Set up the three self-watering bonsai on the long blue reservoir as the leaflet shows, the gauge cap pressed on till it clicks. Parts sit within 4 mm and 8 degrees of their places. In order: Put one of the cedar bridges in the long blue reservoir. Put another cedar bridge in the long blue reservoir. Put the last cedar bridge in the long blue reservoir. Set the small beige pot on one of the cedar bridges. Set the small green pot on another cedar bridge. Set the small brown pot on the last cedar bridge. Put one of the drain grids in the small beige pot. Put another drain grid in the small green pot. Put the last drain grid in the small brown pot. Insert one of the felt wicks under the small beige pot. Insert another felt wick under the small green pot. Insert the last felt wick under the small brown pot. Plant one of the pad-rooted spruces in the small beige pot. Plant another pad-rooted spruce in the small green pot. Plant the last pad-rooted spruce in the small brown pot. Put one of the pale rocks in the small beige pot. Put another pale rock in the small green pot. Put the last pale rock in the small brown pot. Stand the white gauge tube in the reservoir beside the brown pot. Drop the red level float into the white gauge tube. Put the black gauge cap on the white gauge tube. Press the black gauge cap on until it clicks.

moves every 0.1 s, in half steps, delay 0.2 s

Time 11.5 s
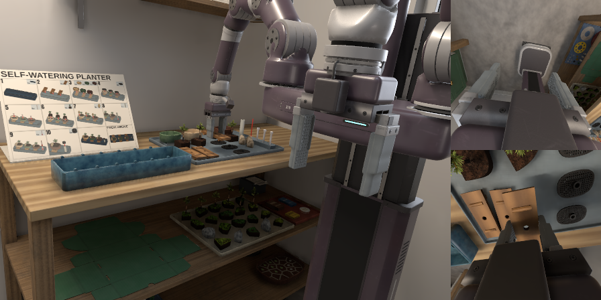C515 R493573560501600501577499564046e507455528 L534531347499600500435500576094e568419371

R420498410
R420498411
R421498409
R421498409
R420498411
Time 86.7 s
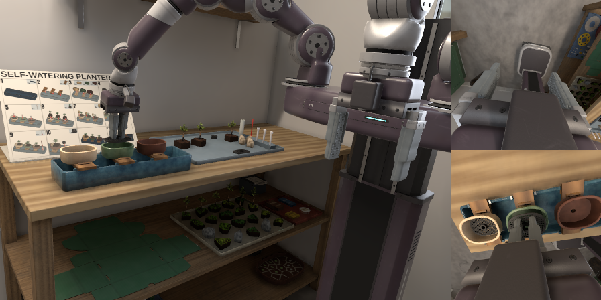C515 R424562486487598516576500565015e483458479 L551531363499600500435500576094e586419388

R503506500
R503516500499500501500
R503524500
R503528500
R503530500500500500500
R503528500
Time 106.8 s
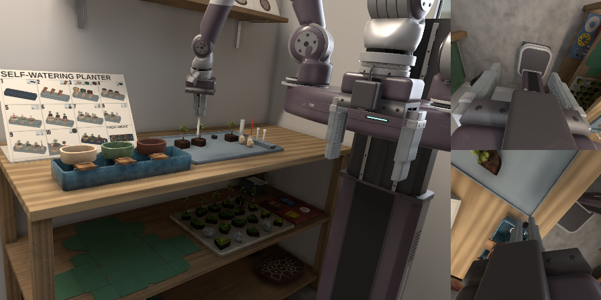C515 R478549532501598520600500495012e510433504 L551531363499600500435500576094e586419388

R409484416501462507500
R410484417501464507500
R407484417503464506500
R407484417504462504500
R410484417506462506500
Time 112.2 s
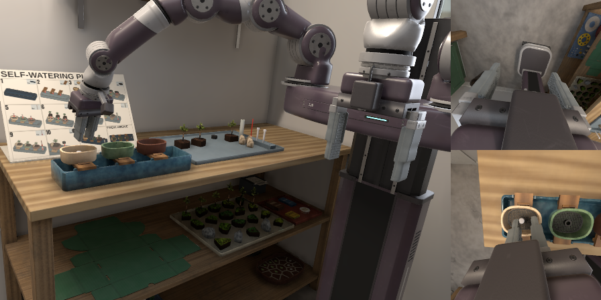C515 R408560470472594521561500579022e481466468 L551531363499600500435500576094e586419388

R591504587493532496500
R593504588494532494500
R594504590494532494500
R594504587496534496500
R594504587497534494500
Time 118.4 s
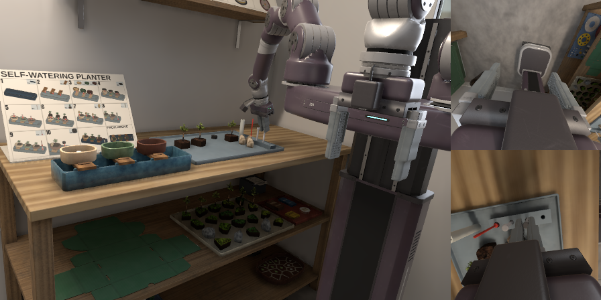C515 R551572609528593524565500424011e542463552 L551531363499600500435500576094e586419388

R468440464497490500500
R445464442496484501500
R429480424496480501500
R419488414494476503500
R416490409494474503500e457466456 Le501500501
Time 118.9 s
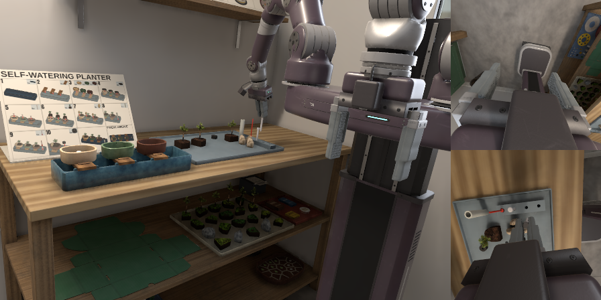C515 R544555602526593526570500429011e539448544 L552531363499600500435500576094e586419388

R416492409494474503500
R416492409494474503500
R416492409496474501500
R416490409496474501500
R416490409497474503500
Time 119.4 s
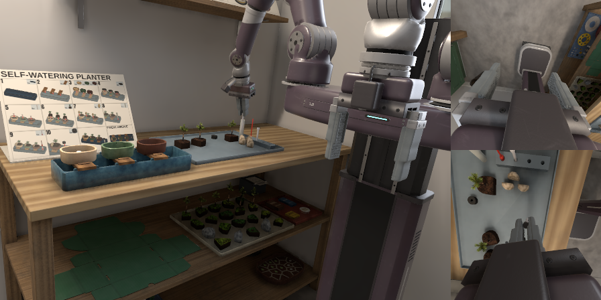C515 R518552576517595528586499450011e526438527 L551531363499600500435500576094e586419388

R416492409497474503500
R416492409496474501500
R416490412497472503500
R416490412497472503500
R416490412497474503500
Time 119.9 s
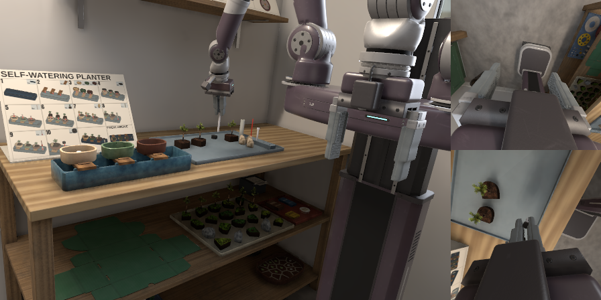C515 R496550555510595529595499470011e517435514 L551531363499600500435500576094e586419388

R414490410499474501500
R414492410500474503500
R414490410500472503500e461502449 Le501500501
R416490412501472501500
R416490412501474501500
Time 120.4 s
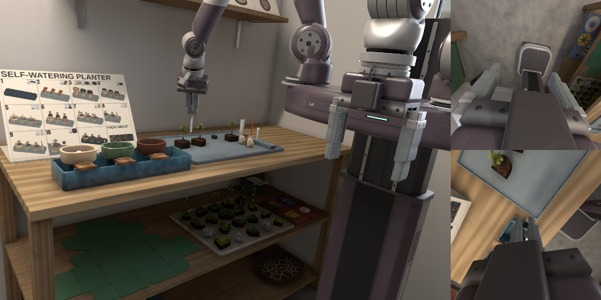C515 R472548531502595531600500495011e508435499 L551531363499600500435500576094e586419388

R414490410501474501500
R414488410501472501500
R414488410501472501500
R416490412501474501500
R419492414503474503500
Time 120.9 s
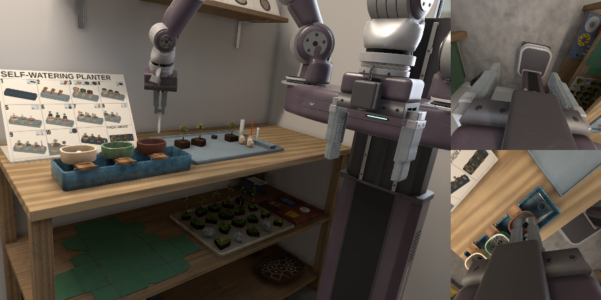C515 R448545506494594533598500520011e498438485 L551531363499600500435500576094e586420388

R427496423503476503500
R447512443501482501500
R468526464501490501500
R486520483
hold
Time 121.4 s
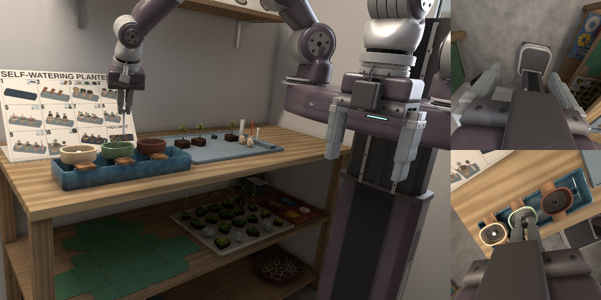C515 R428545486487593533592499540011e490447473 L551531363499600500435500576094e586419389

R503498500499498501500
hold
hold
hold
hold
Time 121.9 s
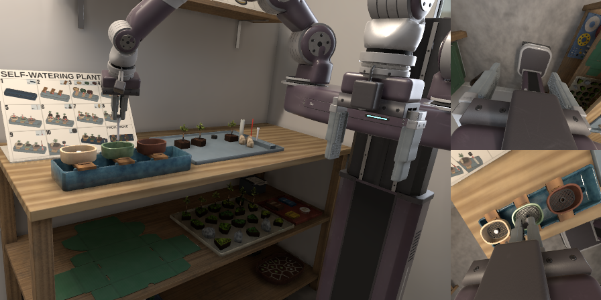C515 R426547484485593533591499542011e488450472 L551531363499600500435500576094e586419389

hold
hold
hold
R504504501501500501500 Le506508503
R501510501
R501520501
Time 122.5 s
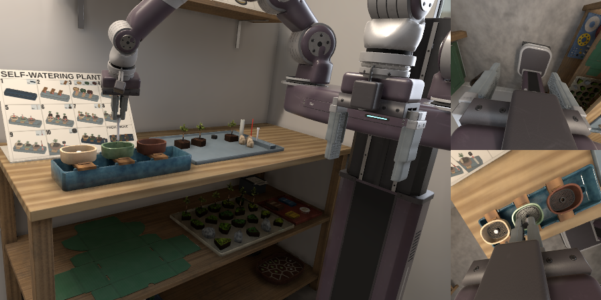C515 R426548484485593533591500542011e488450472 L551531363499600500435500576094e586419389

R501530501
R503536500
R503536500
R503534500
R503534500
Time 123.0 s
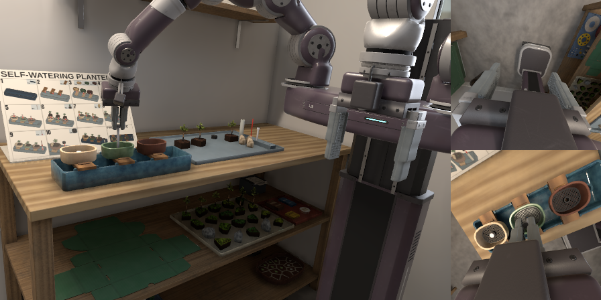C515 R425557484485593534591499542011e486457472 L551531363499600500435500576094e587420389

R503534500
R503536500
R503536500
R501534499
R503522500
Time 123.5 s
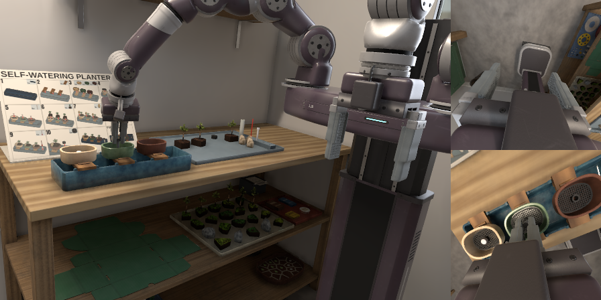C515 R426566484485593534591499542011e484463472 L551531363499600500435500576094e587420389

R503510500
R503504500
hold
hold
R503498500500500500511
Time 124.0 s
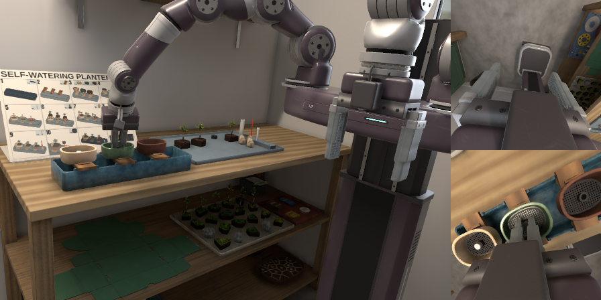C515 R425571484485593534591500542011e483468471 L551531363499600500435500576094e587420389

hold
hold
hold
R503482500
R503456500
R511440509500502500500
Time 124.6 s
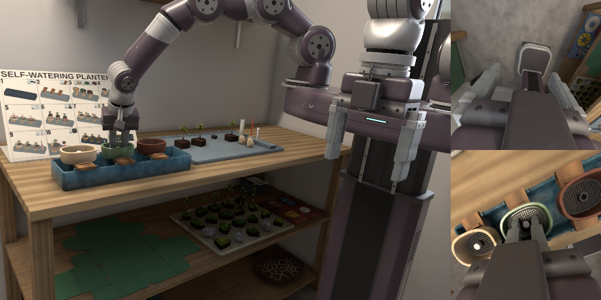C515 R426571484485593534591499542022e483467471 L551531363499600500435500576094e587420389

R527438527497506497500
R546452550494510497500
R567478571490516496500
R581496586489520494500
R587502591490522493500
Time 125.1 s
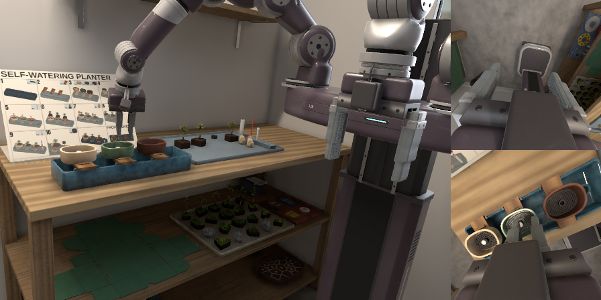C515 R431558490487594532592500539022e488455476 L551531363499600500435500576094e587420389

R590502594490524493500
R590502594490524493500
R590500594490524493500
R590500594493522493500
R590502594494522491500
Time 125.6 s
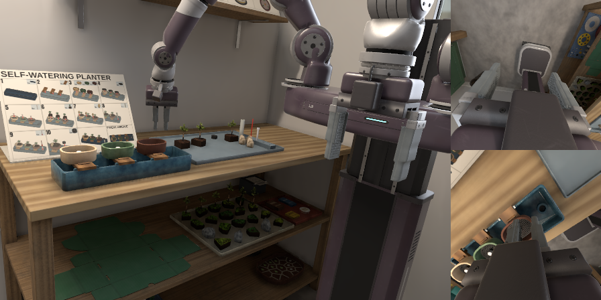C515 R456559517499597523598497517022e497445497 L551531363499600500435500576094e587420389

R590502597496524493500
R590500597496524496500
R588500596499522496500
R588500596499522496500
R588500596500522497500
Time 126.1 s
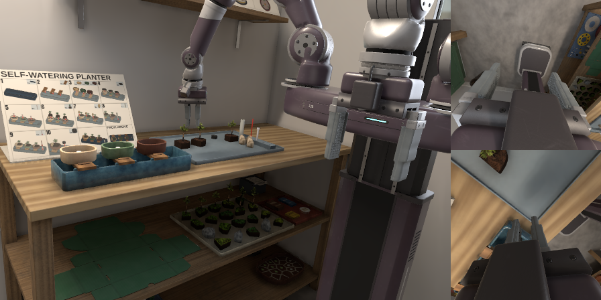C515 R478559541507598516600493498022e505443513 L551531363499600500435500576094e587420389

R587500597503522497500
R585500598504522499500
R585502598504522499500
R585500598506522500500
R585500598506522503500
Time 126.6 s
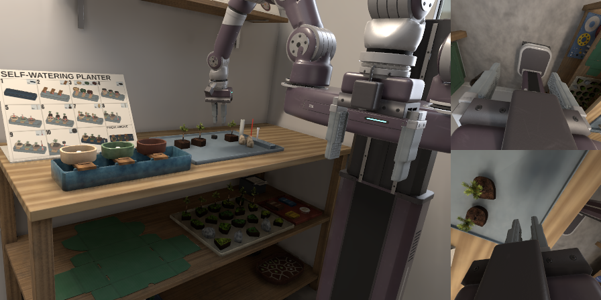C515 R501560567511598514597492478022e518444530 L551531363499600500435500576094e587420389

R585500598506522503500
R587500600507520501500
R585502598507520501500
R583502595508522503500
R580502593507520504500
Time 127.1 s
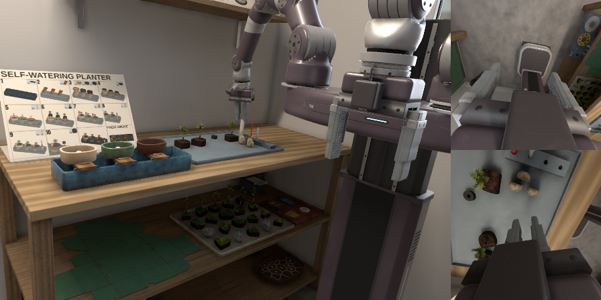C515 R525560594512598515591495458022e533450544 L551531363499600500435500576094e587420389

R566512576506516503500
R545528551504512501500
R524528527
R510514510
hold
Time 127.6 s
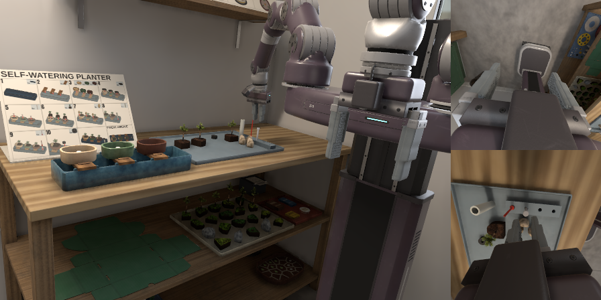C515 R544565616511598516582500443022e545463555 L552531363499600500435500576094e587420389

hold
hold
hold
hold
R497498497
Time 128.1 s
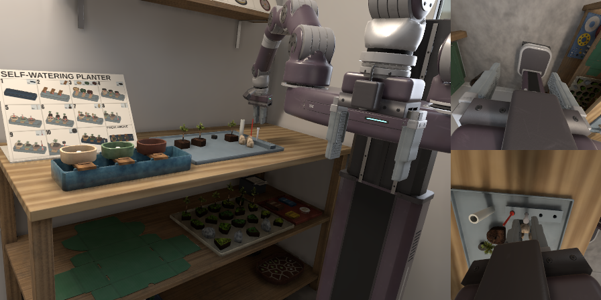C515 R545566617512598517582500443022e545463555 L552531363499600500435500576094e587420389

hold
hold
hold
R500510497
R500522497
R501526499
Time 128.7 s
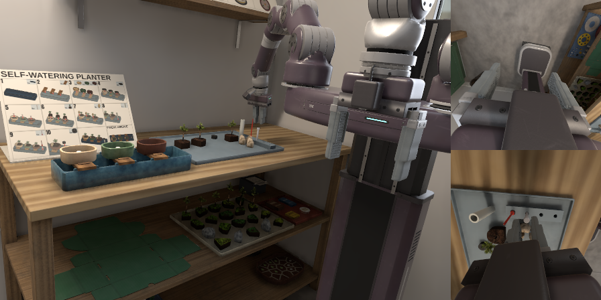C515 R544566617512598517582500443022e545463555 L552531363499600500435500576094e587420389

R501524499
R500518497
R500512497
hold
R501500499
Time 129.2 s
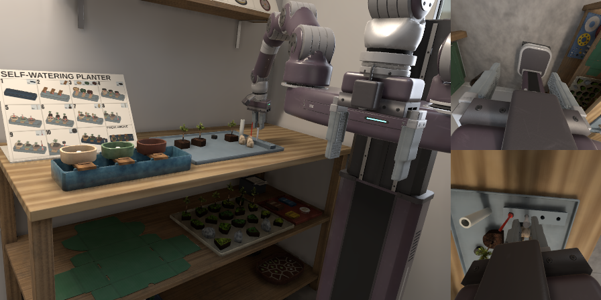C515 R544573617512598517582500443022e544469557 L552531363499600500435500576094e587420389

R500498497501502499497
R500498497
R500498497500500500497
hold
R501498499501500501497
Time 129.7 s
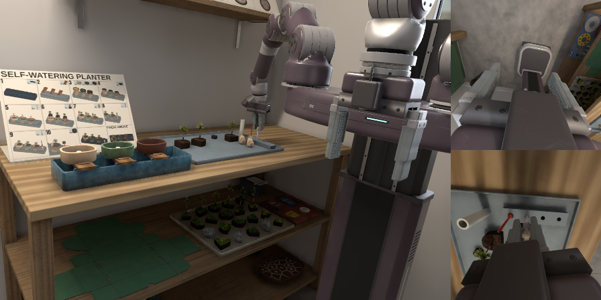C515 R544574617513598517582500443016e544469557 L552531363499600500435500576094e587420389

hold
R500498497500500500497
hold
hold
hold
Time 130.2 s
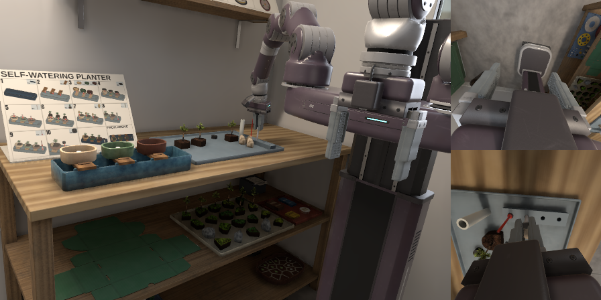C515 R544574617512598517582500443012e544469557 L552531363499600500435500576094e587420389

R501472499
R500446497
R496426493500498500500
R489422483
R471440462499494501500
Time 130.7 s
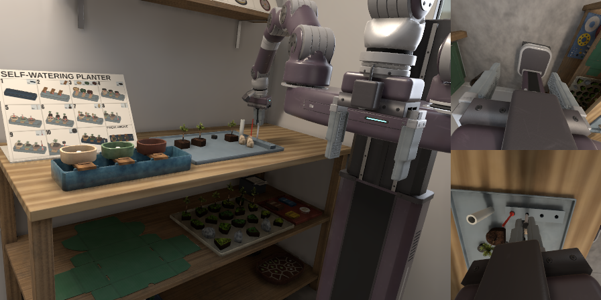C515 R544566616512598518582500443011e544464555 L552531363499600500435500576094e587420389

R450464437497488500500
R433478417499484499500
R424486406497482500500
R422488400497482500500
R422488400499482501500
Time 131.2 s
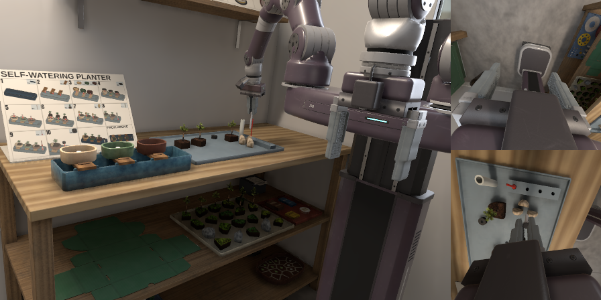C515 R531554602510598519587500451011e539448546 L552531363499600499435500576094e587420389

R422488403499482501500
R422488403497482500500
R422490403496480501500e455474452 Le501500501
R423490402496480501500
R423490402499482501500
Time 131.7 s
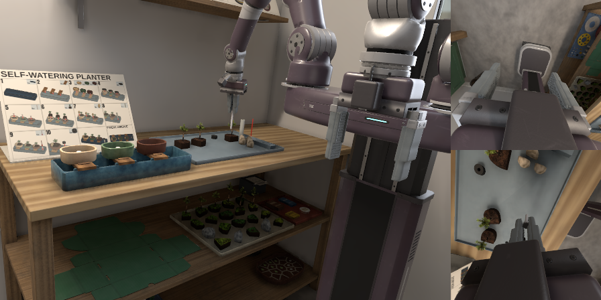C515 R509551576507598520594500467011e527439531 L551531363499600500435500576094e587420389

R423490402499482501500
R422488403499480501500
R422488403497480500500
R422488403497482500500
R422488403499482501500
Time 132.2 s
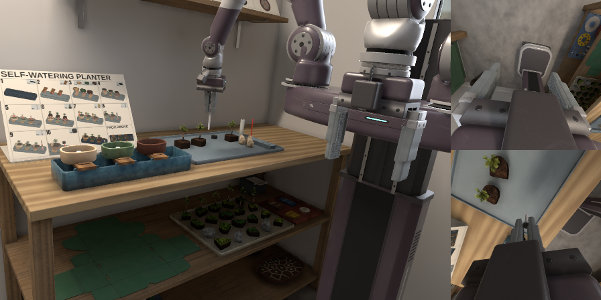C515 R485548547504598520599499487011e514434512 L551531363499600500435500576094e587420389

R423488405499482501500
R422488403499482501500
R422490403499480501500
R422488406499480501500
R426490407499482501500
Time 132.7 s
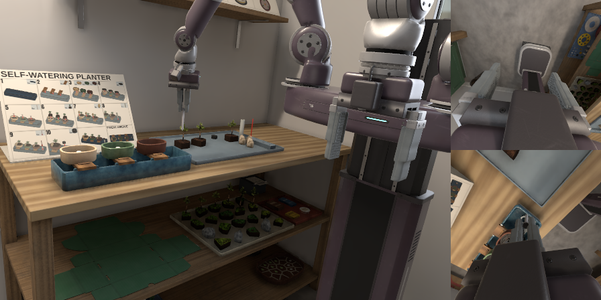C515 R465545524501598521600499502011e507434500 L551531363499600500435500576094e587420389

R431494416499484501500
R451512439499488501500
R471526462499492501500
R487520482
hold
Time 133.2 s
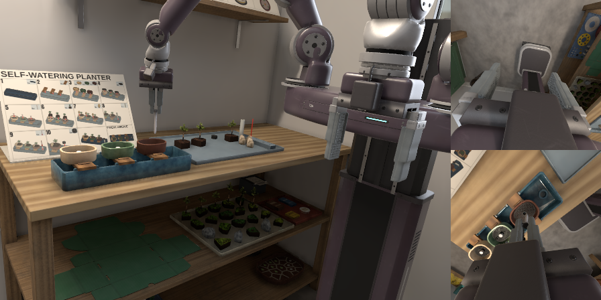C515 R447546503498598521599499516011e498439488 L551531363499600500435500576094e587420389

R501498499
hold
hold
hold
hold
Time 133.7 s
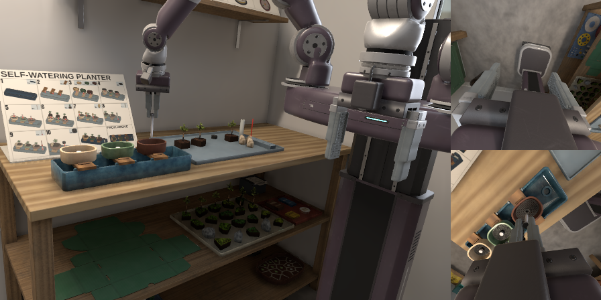C515 R446548502497598520599499517011e496441486 L551531363499600500435500576094e587420389

R504496501
hold
hold
hold
R504504501
R506512503499498501500
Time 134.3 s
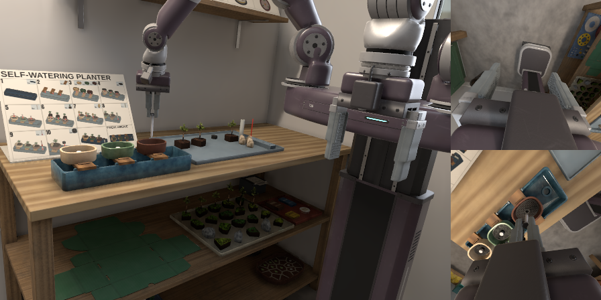C515 R446548502497598520599499517011e496441487 L551531363499600500435500576094e587420389

R504524501
R503532500
R503534500
R501534499
R503536500
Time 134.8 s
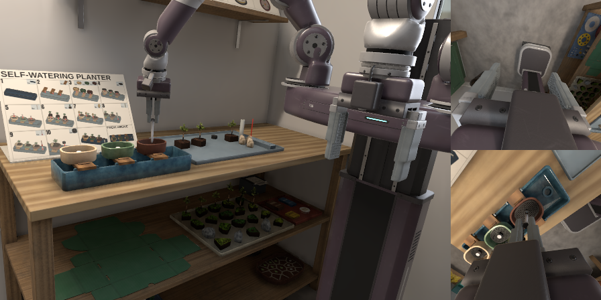C515 R447553502497598519598500518011e494444487 L551531363499600500435500576094e587420389

R503536500
R504534499
R503534500
R503534500
R503532500
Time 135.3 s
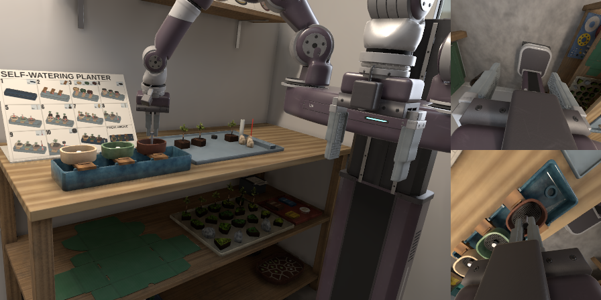C515 R447564502497598520598500518011e491451487 L551531363499600500435500576094e587420389

R501524499
R503514500
hold
hold
hold
